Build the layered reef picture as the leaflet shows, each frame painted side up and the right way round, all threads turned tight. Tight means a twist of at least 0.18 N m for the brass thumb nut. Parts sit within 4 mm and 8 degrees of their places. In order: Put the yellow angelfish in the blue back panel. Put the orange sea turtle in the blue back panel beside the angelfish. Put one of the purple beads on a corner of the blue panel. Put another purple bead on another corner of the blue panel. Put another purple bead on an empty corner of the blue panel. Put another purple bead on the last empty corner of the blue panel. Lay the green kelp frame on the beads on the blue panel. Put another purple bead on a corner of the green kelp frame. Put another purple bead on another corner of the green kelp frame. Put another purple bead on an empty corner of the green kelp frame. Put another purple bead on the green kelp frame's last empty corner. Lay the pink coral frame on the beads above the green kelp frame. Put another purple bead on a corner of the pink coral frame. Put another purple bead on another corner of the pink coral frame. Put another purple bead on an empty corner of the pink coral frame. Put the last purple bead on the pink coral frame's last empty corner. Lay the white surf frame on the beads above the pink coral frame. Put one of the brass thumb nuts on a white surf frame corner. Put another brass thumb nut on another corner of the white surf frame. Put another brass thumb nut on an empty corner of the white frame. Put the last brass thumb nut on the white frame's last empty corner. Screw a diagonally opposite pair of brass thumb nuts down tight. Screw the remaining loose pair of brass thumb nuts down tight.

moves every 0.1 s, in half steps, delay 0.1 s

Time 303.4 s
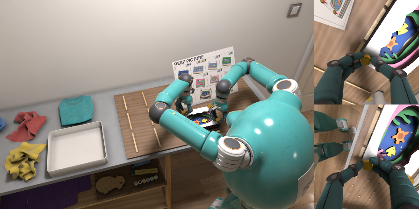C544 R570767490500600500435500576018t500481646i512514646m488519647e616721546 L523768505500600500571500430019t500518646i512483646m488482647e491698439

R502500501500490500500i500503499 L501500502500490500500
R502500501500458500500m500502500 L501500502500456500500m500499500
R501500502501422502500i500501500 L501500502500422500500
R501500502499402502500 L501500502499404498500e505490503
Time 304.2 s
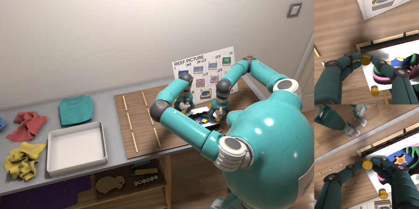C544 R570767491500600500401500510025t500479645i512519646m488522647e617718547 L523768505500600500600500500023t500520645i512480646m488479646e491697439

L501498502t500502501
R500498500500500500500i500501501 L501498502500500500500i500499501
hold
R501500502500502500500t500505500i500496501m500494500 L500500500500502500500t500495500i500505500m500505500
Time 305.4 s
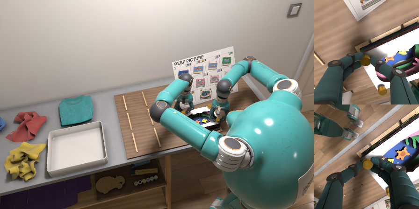C544 R571767491500600499410500544015t500484645i512517647m488515646e618720547 L524768505500600500594500465015t500516645i512485646m488482646e491698440

R499500498502562499500 L499500498500562500500t500478489i500516493m500520492
R500500500500550500500i500479491 L499500498500550500500t500476488i500516493m500522491
R500500500500530500500 L499500498500528500500i500517493m500520492
R500500500500514500500 L500500500500512500500
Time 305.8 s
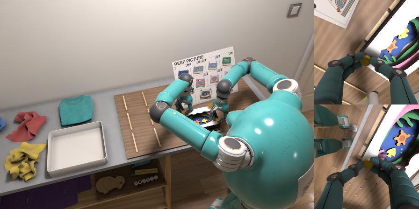C544 R570767490500600500433500574014t500484645i512516647m488515646e618721546 L524768505500600500574500432014t500515645i512486645m488483646e491698439

L500500500
hold
hold
L499500498500520500500
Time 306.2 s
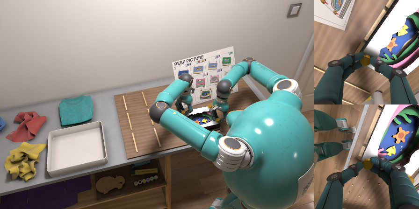C544 R570767490500600500435500576014t500484645i512516647m488515646e617721546 L524768505500600500572500431014t500515645i512485646m488483646e491698439

L499500498500536500500
L499500498500542500500
L499500498500540500500
L501500498500528500500
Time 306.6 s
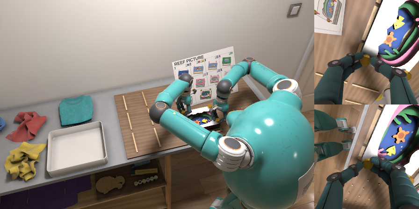C544 R570767490500600500435500576014t500484645i512516647m488515646e617721546 L523768505500600500551500414014t500515645i512484646m488484646e491698439

L502500499500516500500i500520492
hold
hold
L504500499500518500500t500477488i500522491m500517493
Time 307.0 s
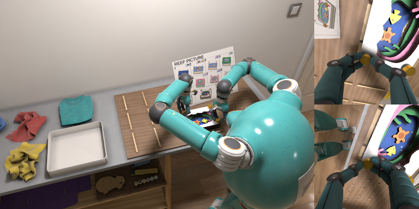C544 R570767490500600500435500576014t500484645i512516647m488515646e617721546 L523768505500600500545500411014t500515645i512483646m488485646e491699439

L502500499500534500500
L504500499500540500500
L504500499500540500500
L506500498498530501500i500524490m500515494
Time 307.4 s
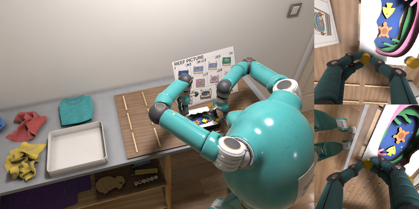C544 R570767490500600500435500576014t500484645i512516647m488515646e617721546 L522768505500600501521501402014t500515644i512481647m488487646e490699438

L506500500498516499500
L508500500i500526489m500512495
hold
L510500499500502500500
hold
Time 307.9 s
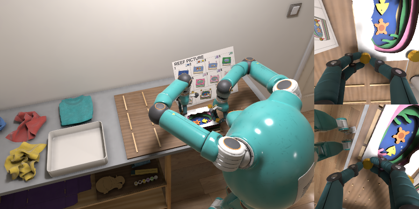C544 R570767490500600500435500576014t500484645i512516647m488515646e617721546 L522768505500600500514500401013t500514644i512481647m488488645e490699438

Lt500483492i500521492m500509496
L508498498t500494498i500507498m500503499
L506498498499498498500t500501500i500499500m500499500
Lt500502500i500499500m500498500
L506498500500498500500t500503500i500498500m500498500
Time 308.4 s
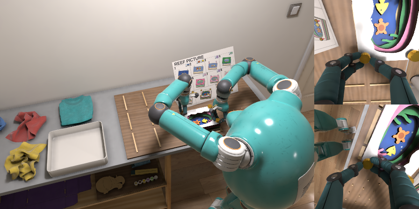C544 R570767490500600500435500576014t500484645i512516647m488515646e617721546 L522768504500600500515500401016t500516645i512478647m488486646e490699438

L506498500500498500500t500504500i500498500m500497500
L506498500500492500500t500503500m500498499
L507498502500462500500
L505500503500428500500
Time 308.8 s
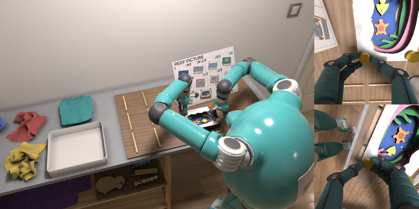C544 R570767490500600500435500576014t500484645i512516647m488515646e617721546 L523768504500600500521500402023t500519645i512476647m488482646e490699438

L505500503500410500500i500501500m500501499
L503500503500404500500e503490503
L501500504500404500500
L501500502500404500500m500502499
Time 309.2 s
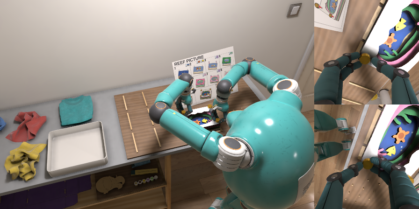C544 R570767490500600500435500576014t500484645i512516647m488515646e617721546 L523768505500600500577500436023t500520644i512477647m488482645e491697439

L501500502500404500500i500501500m500501500
L501500502500412500500m500498500
R501500502 L501500502500444500500t500501500m500498501
Lm500498501
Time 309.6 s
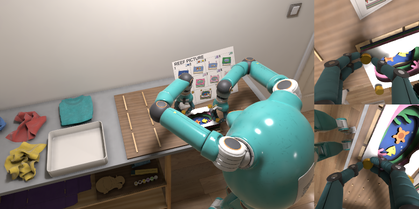C544 R570767490500600500435500576014t500484645i512516647m488515646e617721546 L523768505500600500600500496023t500520644i512477647m488482645e491697440

Lt500502501m500498501
Lm500498501
Lt500498501i500506500m500503501
L501500504502504499500t500496500i500507499m500504500
L502500506502506499500t500495500i500507499m500505500
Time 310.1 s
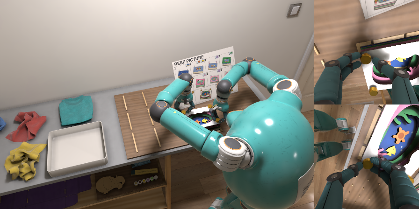C544 R570767490500600500435500576014t500484645i512516647m488515646e617721546 L523768505500600500600500500023t500520645i512480647m488481647e491697440

L502500506500508500500t500495500i500503500m500506500
L501500504500512500500t500495498i500505498m500505498
L501502502500530500500t500486494i500512496m500513495
L502502499500550500500t500477488i500519492m500520491
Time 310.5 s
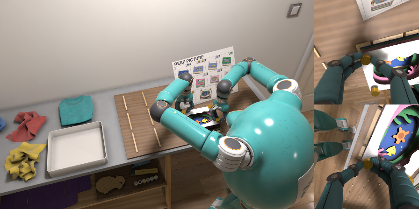C544 R570767490500600500435500576014t500484645i512516647m488515646e617721546 L524768506500600500600500491017t500518646i512483647m488483647e492697440

L502500499500560500500t500475487i500520491m500520491
L502500499500562500500i500521491m500521491
L502500499500564500500
L502500499500560500500m500520492
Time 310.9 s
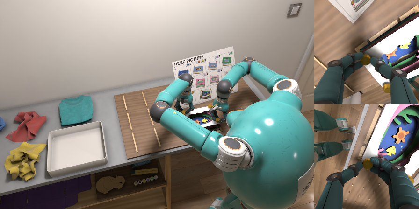C544 R570767490500600500435500576014t500484645i512516647m488515646e617721546 L523768505499600500587500450014t500516645i512484646m488486646e491698440

L505500503499540498500m500517493
L505500505499522498500
hold
Lt500476488i500523490m500514494
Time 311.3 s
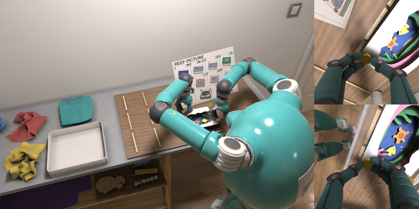C544 R570767490500600500435500576014t500484645i512516647m488515646e617721546 L523768505500600499572500431013t500516644i512483647m488489645e491698439

hold
hold
L507500504502518499500
L507500504502536499500
L507498504501542498500
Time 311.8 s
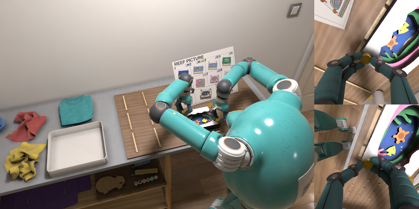C544 R570767490500600500435500576014t500484645i512516647m488515646e618721546 L523768505499600500566500425013t500516644i512482647m488490645e491698439

L509498504499540498500i500525489m500511495
L512498505499530498500
L512498505499518498500i500527489m500508496
hold
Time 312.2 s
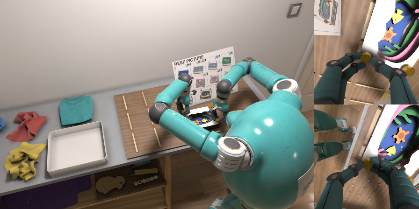C544 R570767490500600500435500576014t500484645i512516647m488515646e618721546 L522768505500600499547500412011t500515644i512481647m488492645e491699439

hold
R501498502t500518492i500484494m500485494 Lt500482492i500521492m500505497
Rt500506498i500494498m500495498 Lt500494498i500508498m500502499
R501498502t500499500i500501500m500501500 L514496505t500501500i500499500m500499500
Rt500498500i500502500m500502500 Lt500502500i500498500m500498500
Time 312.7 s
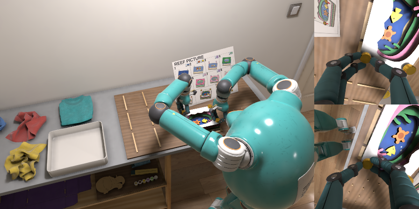C544 R570767490500600500435500576017t500482645i512516647m488516647e617721546 L522768505500600499546500411014t500516645i512480647m488492645e491699439

Rt500498500i500504500m500503500 Lt500503500i500497500m500497500
R502496499t500497500i500504500m500504500 L512496505502502499500t500504500i500497500m500496500
R502484499500498500500t500495500i500506500m500507500 L512482505502500499500t500507500i500495499m500486501
R501472502500488500500t500495500i500504500m500505500 L508464506502490499500t500505500i500498499m500483501
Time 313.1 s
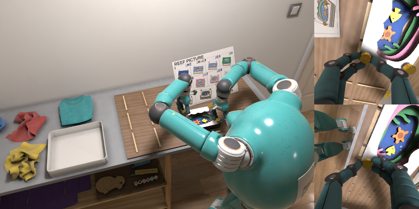C544 R570765490500600500435500576026t500478646i512521647m488521647e617720547 L523767505500600500546500411023t500521645i512476647m488486645e491698439

R500466508500456500500t500497500 L489456511500456500500i500500499m500484501
R497470513500424500500 L464460514499422498500t500501501m500494501e499472496
R493476519498406501500 L451470518499404498500m500501501
R491482521498398501500 L445482519500396500500i500501500
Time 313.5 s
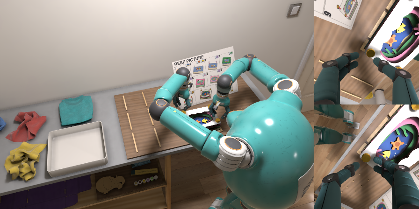C544 R570758493500600500407500537031t500475646i512523647m488523647e618715548 L517758508500600500583500444033t500524645i512475646m488474647e491693439

R492488523499396502500 L447492519500394500500
R492490525499394502500e514472506 L449496518500394500500
R492494525501394502500e515462508 L452496513500394500500
R492494523501394502500e512476505 L457496508500396500500
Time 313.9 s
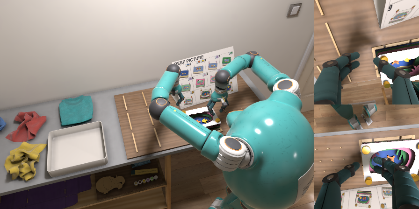C544 R568756498500600500408500460031t500475646i512523647m488524647e620709549 L506757511501600500598499519031t500524646i512476646m488476647e491692439

R492496523498394501500e511492501 L472496489500394500500
R492496523498394501500 L494496471501394502500
R494498522499394502500 L512496461501394502500
R494500522501394502500 L522498461500394500500
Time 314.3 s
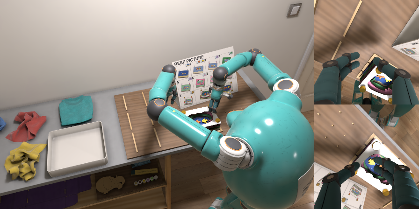C544 R566755503500600499464500407031t500475646i512523647m488524647e623708549 L504756506500600501555500584031t500524646i512476646m488476647e488689434

R492498523501394502500 L527498463499394498500
R492498523499394502500 L530500465499394498500e493476481
R492500523499394502500 L532500464498394499500
R492500523501394502500 L532498464498392499500
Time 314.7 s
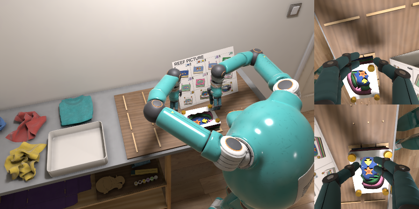C544 R565755508500600500541500409031t500475646i512523647m488524647e625709550 L510756499500600500479500598031t500524646i512476646m488476647e486685429

R492502525501396502500 L531498462499394498500
R492502525499396502500 L531498462500394500500
R491506527499394502500 L535500461500394500500
R491510527501396502500e507498502 L537500461499394498500e501472487
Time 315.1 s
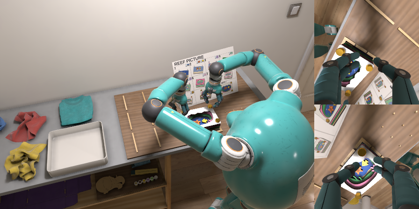C544 R563756514500600500594500465031t500475646i512523647m488524647e627710550 L517755490499600501415499553031t500524646i512476646m488476647e485680425

R494516522501412502500 L538502456499394498500
R495520514501430502500 L539508454498394499500
R498514507501460502500 L535518461498410499500
R499504502500486500500 L525526470500430500500
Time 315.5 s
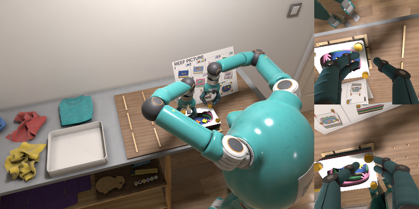C544 R562759517500600500599500516031t500475646i512523647m488524647e628710550 L525757481500600500402500481031t500524646i512476646m488476647e485676423

L514520484500460500500
hold
hold
L500500500500500500500
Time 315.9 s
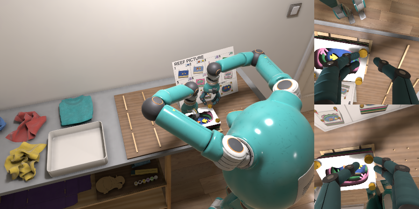C544 R562759517500600500599500517031t500475646i512523647m488524647e627710550 L527760479500600500407500464031t500524646i512476646m488476647e485676424

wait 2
R502510501500488500500t500501500i500499500 L507510496500482500500t500498500i500502500m500502500
R505520505499478502500t500504499i500497499m500497499 L515522494500466500500t500496499m500503499
R505526505498480501500t500502500i500498500m500498500 L513528494500472500500t500499500m500502500
R502526501500488500500t500503499i500497499m500497499 L506528498500486500500
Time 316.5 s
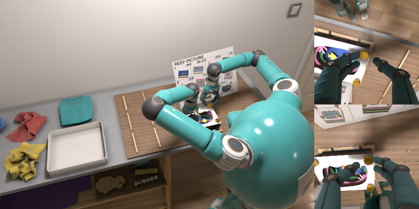C544 R563762518500600500596500526028t500477645i512522646m488522646e629712550 L529763478500600500413500451027t500522645i512478646m488478647e486677425

R499522498t500499500i500500501m500499500 L500524500500494500500
R499516498t500499500i500501500 L498516501
R500508500i500501500 L500508500
hold
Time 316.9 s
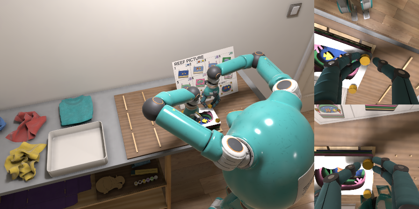C544 R563766518500600500595500530027t500477645i512522647m488521646e629714550 L529767478500600500415500447027t500522646i512478646m488479647e486679426

hold
hold
R500500500500502500500t500504500i500495500m500496500 L500500500499504498500t500495500i500504500m500506500
R500502500500506500500 L502500499499506498500
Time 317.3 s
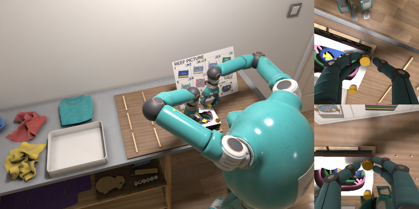C544 R563766518500600500596500529026t500478645i512521646m488520646e629714550 L530768478500600500415500448025t500522646i512479646m488480647e485679426

R500502500500508500500t500504500m500496500 L500500500500508500500t500495500i500504500m500506500
R500500500500516500500t500504500i500495500m500501500 L500500500500516500500t500495500i500504500m500500499
R500500500500554500500t500504500i500495500 L498500501500554500500t500499500i500504500e499500498
R499500502501594498500t500502499i500499499m500498499 L496500501500594500500i500502500
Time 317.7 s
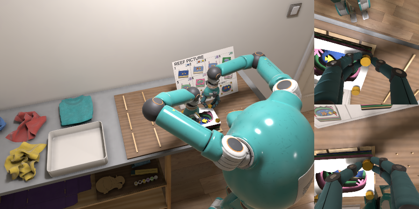C544 R563766518500600500600500509019t500482645i512516647m488520647e630714550 L530768478500600500406500466019t500517646i512482647m488481647e485680426

R501500502501612498500t500505498i500496498m500494499 L499500502500614500500t500494498i500503499m500507499
R500502500499616498500t500508497i500494497m500491498 L499502502500616500500t500490496i500506497m500511497e496510501
R500500500499616498500t500509496i500492497m500490497 L499502502502616499500t500486494i500510496m500513496
R500500500501618498500t500510496i500491497m500490497 L499500502500618500500
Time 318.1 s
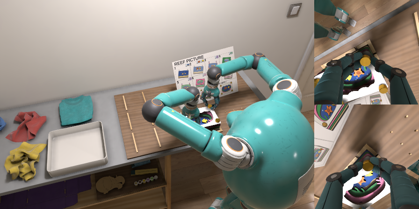C544 R563767519500600500572500431016t500484645i512515646m488519646e630716550 L529768479500600500413500549016t500516645i512483646m488483647e485682426

R500500500501616498500i500492497 L501500502500616500500e501506502
R500500500501618498500 L501500504500618500500
R500498500502618499500 L503500503500618500500
R500500500502618499500 L503500503502618499500
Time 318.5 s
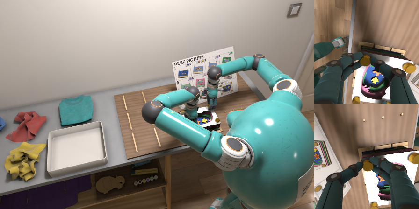C544 R564767518500600500493500400016t500484644i512515646m488518646e630718549 L530768479500600499481501598016t500516645i512483646m488483647e484684426

R501500502499618498500 L502500501502618499500e501504502
R502500501499618498500 L504500501500616500500
R501500502501618498500 L504500501500616500500
R501500502501616498500 L504500501500618500500
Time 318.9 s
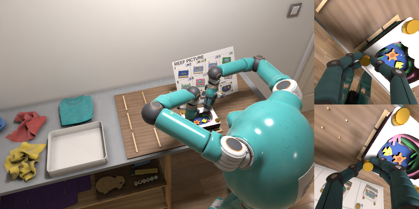C544 R564767518500600500419500441016t500484644i512515646m488518646e630720549 L530768479500600499564500577016t500516645i512483646m488483647e484686427

R501500502501618498500 L504500499502618499500e500502500
R501500502501618498500 L504500499500618500500
R502500501501618498500e500502500 L504500499500618500500
R502500501501618498500e501480504 L501500498500616500500
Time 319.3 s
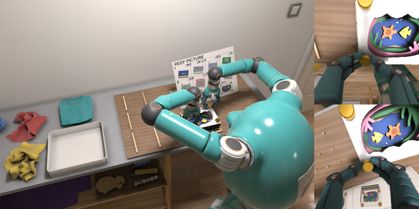C544 R564767517500600500403500525016t500484644i512515646m488518646e630722549 L531768479500600500600500499016t500515645i512483646m488482647e484687427

R502500501501618498500 L501500498502616499500
R502500501499616498500 L501500498500616500500
R501500502499616498500 L499500498500616500500e497502497
R501500502501618496500 L499500498500618500500
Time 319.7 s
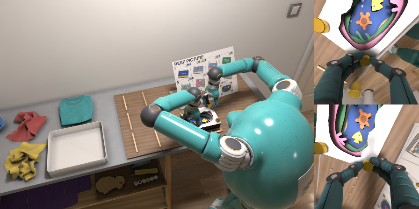C544 R563767517499600500457500590016t500484645i512515646m488518646e630721549 L531768478500600500564500423016t500516645i512483646m488483647e483688426

R501500502501618496500 L498500499500618500500
R501500502499618498500 L498500499500618500500
R502500501499618498500e501506498 L498500499500618500500e499500496
R502500499499610498500 L498500499500610500500
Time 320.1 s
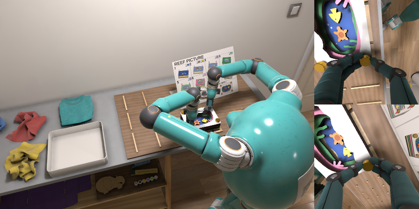C544 R563767517499600500542500591016t500484645i512515646m488518646e629723548 L530768478500600500482500402016t500516645i512483646m488483647e482689425

R502500499499570498500 L498500501500568500500
R501500498499526498500 L500500500500526500500
hold
R503500497
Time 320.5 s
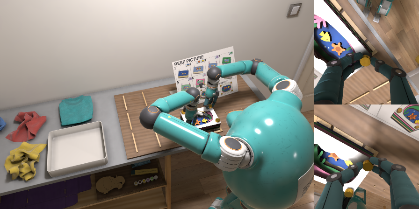C544 R563767518500600500568500573016t500484645i512515646m488518646e629724548 L530768478501600500453501412016t500516645i512483646m488483647e482689424

Rt500507497i500495498m500492497 Lt500491497i500507498m500509498
R501498498t500503499i500498499m500497499 L500498500t500497499i500502499m500503499
R501496498500488500500t500499500i500501500m500501500 L500496500500490500500t500501500i500499500m500499500
R503496497500448500500t500498500i500502500m500502500 L500498500500450500500t500502500i500498500m500498500
R503498497501406502500t500497500i500503500m500503500 L502498499500408500500t500503500i500497500m500497500
R503500497499388502500 L504500499500388500500i500497500m500497500e504490505
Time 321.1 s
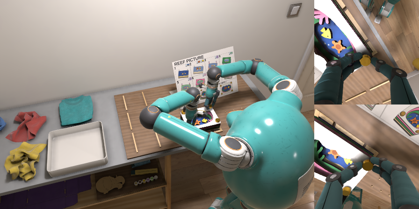C544 R563766517500600500546500589021t500481645i512518646m488520646e629723548 L530768478500600501477501403020t500519646i512481646m488481647e482689424

R504500499499384502500m500501500 L502500501498384501500
R502500501501382502500 L502500501500382500500t500502500i500499500m500499500
R502498501501382502500 L502500501500380500500t500502500
R502500501498382501500t500499500i500501500e505484503 L502500501500382500500t500502500e505492503
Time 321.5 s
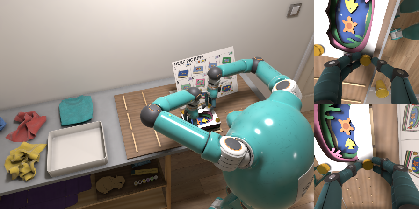C544 R564766517500600500462500592024t500480645i512519646m488521647e630721549 L531768478500600500560501420025t500521646i512479646m488478647e483688425

R502500501498382501500 L501500504500382500500
R502500501499382502500t500499500 L501500504500382500500
R503502503499382502500t500499500i500501500 L501502502499382498500e503496503
R501500504501382502500t500499500 L499500504500382500500
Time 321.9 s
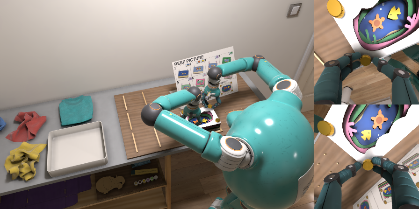C544 R564767517500600500404500529025t500479645i512520646m488521647e630718549 L531768479500600500600500496026t500522646i512479646m488478647e484687426

R501500502501382502500 L497498505500382500500
R499500502499382502500 L498500501500382500500
R499498504499382502500 L496500501500382500500e502488501
R499500502499382502500t500499500 L496500501500382500500
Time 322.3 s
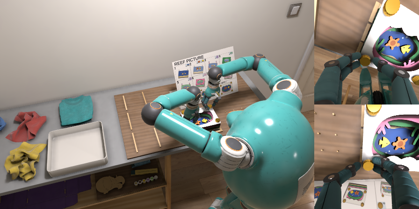C544 R564766518500600500417500444026t500478645i512521646m488521647e631717550 L531768479500600500567500574027t500522646i512479646m488478647e484685427

R499500502499382502500e499486502 L496500501500380500500
R497500503501382502500 L498498501500382500500
R496500501501382502500 L498500499500382500500
R498500499499380502500 L498500499500380500500
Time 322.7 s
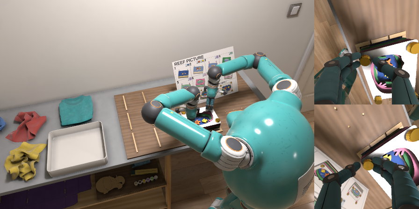C544 R564766519500600500491500400027t500477645i512521646m488521647e630715550 L530767480500600500484500599027t500522646i512479646m488478647e484684426

R498500499499382502500 L498500499500382500500e504486501
R498500501501380502500 L498500499500382500500
R498500499501382502500 L499500496500382500500
R497500497499382502500 L499500496500380500500
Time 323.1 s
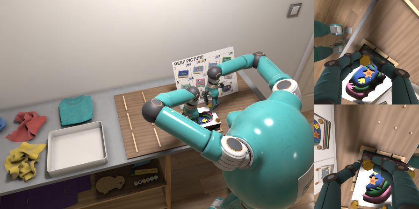C544 R563766519500600500571500430027t500477645i512521646m488521647e630714550 L529768479500600500414500550027t500522646i512479646m488478647e485681426

R497500497499382502500 L499500496500382500500e504488499
R499500498501380502500 L501500498499382498500
R499500498501390502500 L501500498499390498500
R499500498498432501500 L501502498500432500500
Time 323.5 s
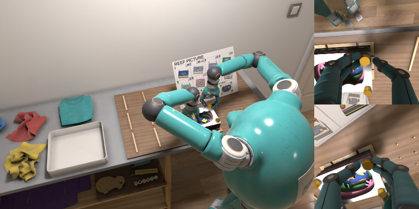C544 R563766518500600500599500510027t500477645i512521646m488521647e629713550 L529768478500600500406500465027t500522646i512479646m488478647e485679426

R500498500498476501500 L500500500500476500500
L500500500500496500500
hold
hold
